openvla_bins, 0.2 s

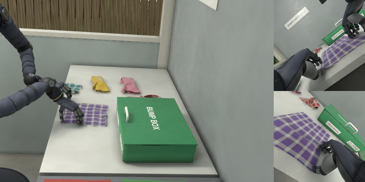R -333 145 1676, -8 92 39, 99 2 16, 61, tips 15 11 124, 21 85 125, 4 89 124, -13 84 122, -27 86 109. L -392 47 1862, 54 78 31, -84 48 24, 16, tips 15 -31 124, 21 -62 125, 4 -62 125, -13 -62 122, -28 -64 110. Base. Camera 832, 8 -92 -39

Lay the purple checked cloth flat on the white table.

126 128 128 128 128 128 150 128 133 128 128 127 128 128 127 129 128 126 128 128 125 128 128 128 128 128 128 128 42 128 128 128 128 128 128 128 128 128 128 128 128 128 128 128 128 128 128
